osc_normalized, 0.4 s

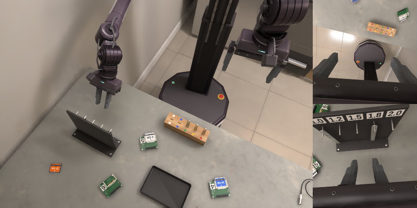R 588 -332 140, 49 -7 -87, -15 -99 0, 30. L 505 121 446, 0 0 -100, 0 -100 0, 110. Base. Camera 968 9 962, -48 -15 -87, -33 94 2

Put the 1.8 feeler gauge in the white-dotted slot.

[0.058, -0.169, -0.010, 0.000, 0.000, 0.000, 0.46, 0.001, -0.003, 0.000, 0.000, 0.000, 0.000, -1.00, 0.000, 0.000, 0.000]
